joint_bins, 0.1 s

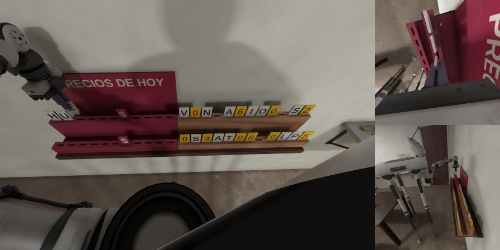R joints -66 103 82 80 77 100 95, 763 234 1060, -1 -2 -100, 93 -37 0, 5. Torso joints 645. Base. Head -23 52. Camera 239 -29 1429, 56 -24 -79, -39 -92 0

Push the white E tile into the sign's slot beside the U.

127 126 129 130 129 126 128 0 128 128 128 128 128 128
